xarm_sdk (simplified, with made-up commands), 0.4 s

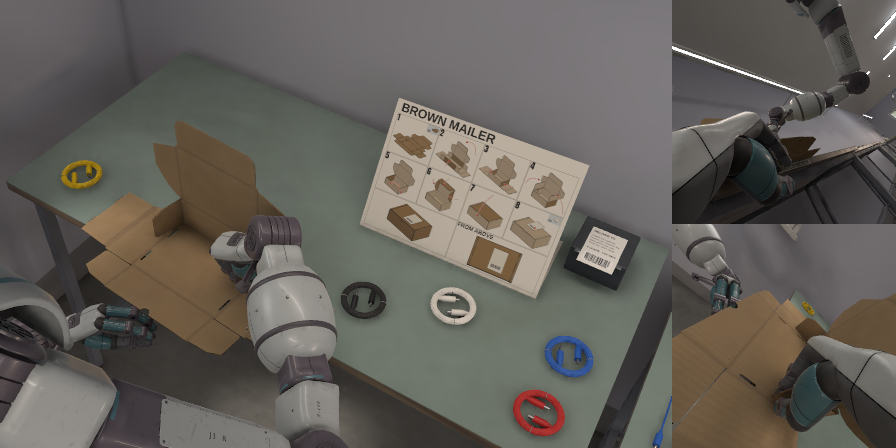R 638 -105 824, 20 -2 -98, 10 100 0, 0, tips 22 41 152, 29 58 153, 7 59 152. L 455 14 740, 49 -82 -31, -14 28 -95, 15, tips 21 -40 153, 30 -76 155, 6 -75 154. Base. Camera -149 -772 2053, 60 34 -72, 53 -85 3
right.set_servo_cartesian([638.2, -104.9, 824.1, -179.8, 11.7, 174.3])
right.set_gripper_position(0)
right.move_thumb(21.9, 41.0, 151.7)
right.move_index(29.4, 57.5, 153.0)
right.move_middle(6.5, 58.9, 151.5)
left.set_servo_cartesian([455.1, 14.1, 740.2, -108.3, 1.4, -149.6])
left.set_gripper_position(109)
left.move_thumb(21.3, -40.0, 153.0)
left.move_index(30.4, -75.8, 155.0)
left.move_middle(6.1, -75.5, 154.4)
base.move(0.0, 0.0, 0.0)

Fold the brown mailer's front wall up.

right.set_servo_cartesian([637.7, -105.2, 819.8, -179.9, 11.2, 174.3])
right.move_thumb(32.5, 72.0, 138.7)
right.move_index(28.0, 32.6, 139.0)
right.move_middle(6.4, 51.9, 147.9)
left.set_servo_cartesian([451.2, -27.5, 805.3, -120.7, 6.0, -154.8])
left.set_gripper_position(112)
left.move_thumb(21.4, -40.0, 153.1)
left.move_index(29.5, -75.5, 154.2)
left.move_middle(5.3, -75.8, 154.3)
base.move(-0.1, 0.1, 0.0)
